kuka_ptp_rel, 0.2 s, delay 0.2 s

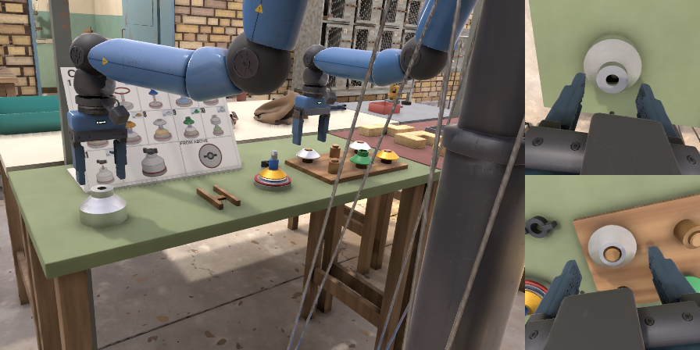R joints -4 10 80 0 -91 4, 499 -185 84, 0 0 -100, 0 -100 0, 84. L joints 33 5 89 0 -94 -33, 406 425 93, 0 0 -100, 0 -100 0, 64. Torso joints 845. Base. Camera -408 623 379, 77 -55 -33, -56 -82 6

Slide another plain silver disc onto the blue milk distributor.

R: PTP_REL {A1 -0.07, A2 0.43, A3 -3.95, A4 -0.02, A5 3.54, A6 0.08}
L: PTP_REL {A1 0.08, A2 0.00, A3 -0.02, A4 0.03, A5 0.02, A6 -0.07}
